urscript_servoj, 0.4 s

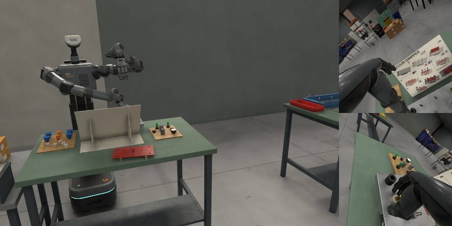R joints 82 -10 -96 78 39 -57 80, 376 348 83, 0 1 -100, 71 70 1, 35, tips 17 21 123, 26 72 124, 6 73 124, -13 42 60. L joints 18 91 16 133 86 -88 48, 476 299 426, 0 0 -100, -100 0 0, 96, tips 17 13 122, 29 -106 123, 6 -107 125, -18 -107 121. Torso joints 706. Base. Camera 2308 20 692, -90 32 -29, 34 94 -4
servoj([1.4225, -0.1707, -1.6720, 1.3540, 0.6784, -0.9913, 1.4005]) # right
rq_move(163) # right
set_thumb([0.017, 0.021, 0.123]) # right
set_index([0.026, 0.072, 0.124]) # right
set_middle([0.006, 0.073, 0.124]) # right
set_ring([-0.013, 0.042, 0.060]) # right
servoj([0.3078, 1.5937, 0.2708, 2.3207, 1.5014, -1.5281, 0.8396]) # left
rq_move(0) # left
set_thumb([0.017, 0.013, 0.122]) # left
set_index([0.029, -0.106, 0.123]) # left
set_middle([0.006, -0.107, 0.125]) # left
set_ring([-0.018, -0.107, 0.121]) # left
set_torso([0.706])
set_base([0.000, 0.000, 0.0000])

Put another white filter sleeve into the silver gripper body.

servoj([1.5538, -0.0383, -1.6363, 1.5371, 0.7712, -1.0053, 1.4143]) # right
rq_move(154) # right
set_thumb([0.017, 0.020, 0.123]) # right
set_index([0.026, 0.074, 0.124]) # right
set_middle([0.006, 0.074, 0.124]) # right
set_ring([-0.013, 0.041, 0.066]) # right
servoj([0.3239, 1.6050, 0.2606, 2.3157, 1.5118, -1.5262, 0.8415]) # left
set_torso([0.703])
set_base([0.000, 0.000, -0.0001])
